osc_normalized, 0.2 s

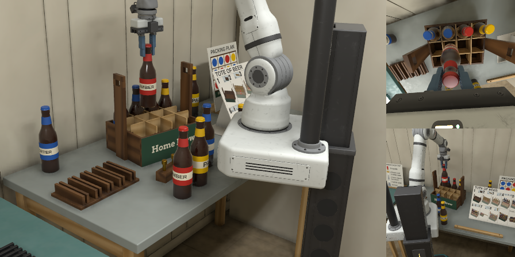R 515 -212 379, 0 -1 -100, -55 -83 1, 31. Base. Camera -62 1393 733, 23 -91 -35, -97 -25 2

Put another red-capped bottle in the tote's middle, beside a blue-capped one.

[0.012, -0.002, -0.082, 0.000, 0.000, 0.000, 1.00, 0.000, 0.000, 0.000]
